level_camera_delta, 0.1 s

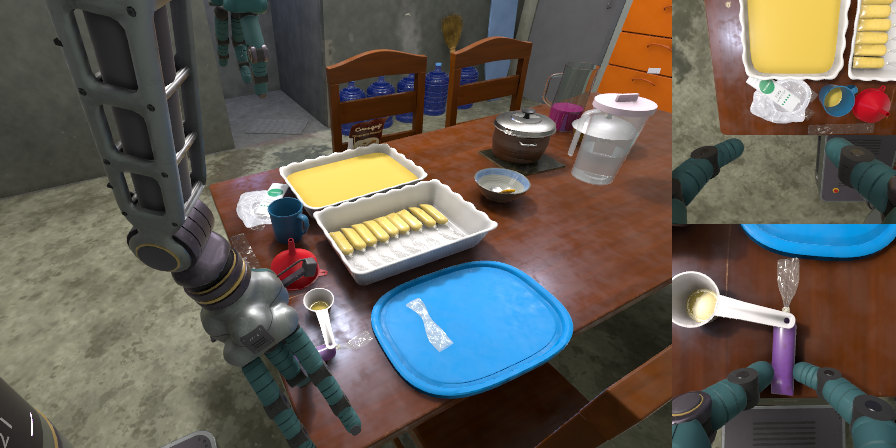R -89 587 377, 32 94 11, 44 -4 -90, 21, tips 0 -27 233, 37 161 210, 0 23 236, -37 162 208. L -211 241 917, 0 100 0, 43 0 -90, 100, tips 0 66 232, 37 -161 210, 0 -62 234, -37 -161 210. Camera 619, -2 60 80, 100 3 0

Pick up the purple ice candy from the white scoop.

R501502497499500500483t500515493i500491507m500472487r500490508 L502500499500501500499t500499500i500495496m500499500r500495496
